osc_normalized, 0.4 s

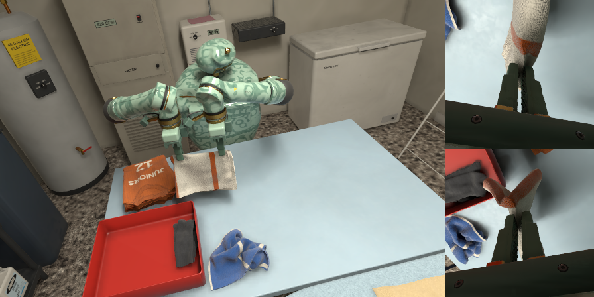R 567 -144 1044, 1 1 -100, -100 3 -1, 7. L 569 -7 1042, 1 1 -100, -100 4 -1, 6. Base. Camera 1290 18 1584, -80 -2 -60, 6 99 -12

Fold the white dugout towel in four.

[-0.002, 0.002, -0.002, 0.000, 0.000, 0.000, 0.90, 0.000, 0.000, 0.000, 0.000, 0.000, 0.000, 0.87, 0.066, -0.684, -0.150]
